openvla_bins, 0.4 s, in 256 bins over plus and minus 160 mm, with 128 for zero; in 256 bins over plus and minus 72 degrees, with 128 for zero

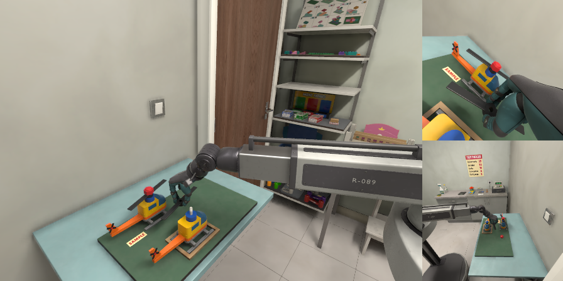R -113 216 787, -2 93 38, -84 -23 50, 21, tips 15 26 122, 24 61 123, 7 63 123, -8 29 67, -17 31 58. Base. Camera 613, 2 -93 -37

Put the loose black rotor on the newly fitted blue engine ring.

151 104 81 129 120 125 17 128 128 128 128 128 128 128 128 128 128 128 126 128 128 128 128 128 128
